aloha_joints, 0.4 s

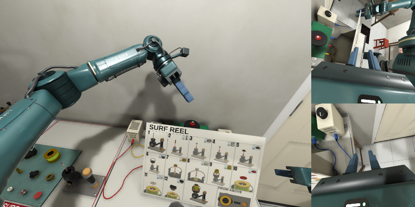R joints 0 102 -32 120 -124 30 48, 404 -429 129, 53 2 -85, 4 -100 0, 32. L joints 94 18 -77 68 -46 85 -25, 467 -45 384, -39 -65 -65, -87 2 50, 29. Torso joints 445. Base. Camera 116 13 591, 82 12 -56, 15 -99 0
[1.641, 0.309, -1.352, 1.195, -0.796, 1.476, -0.441, 0.26, -0.001, 1.786, -0.566, 2.100, -2.159, 0.516, 0.834, 0.29, 0.445, 0.000, 0.000, 0.000]

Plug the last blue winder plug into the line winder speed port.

[1.649, 0.314, -1.345, 1.194, -0.790, 1.490, -0.436, 0.26, 0.000, 1.786, -0.566, 2.101, -2.160, 0.516, 0.835, 0.29, 0.445, 0.000, 0.000, 0.000]
